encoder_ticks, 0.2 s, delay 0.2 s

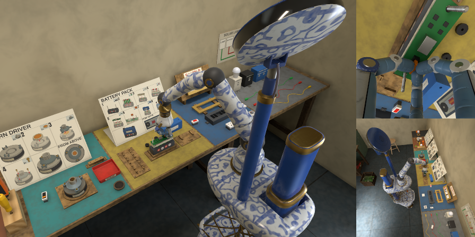R joints -24 34 0 100 0 45 24, 497 199 101, 1 1 -100, 100 1 1, 2, tips 0 -11 132, 6 6 131, -6 6 130. Torso joints 531. Base. Camera -491 800 1138, 64 -45 -62, -57 -82 0
1777,2431,2053,3186,2052,2564,2316,2,0,-11,132,6,6,131,-6,6,130,531,0,0,2048

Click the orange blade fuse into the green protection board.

1777,2440,2053,3188,2052,2554,2316,1,0,4,122,-9,-5,115,10,-6,115,530,0,0,2048
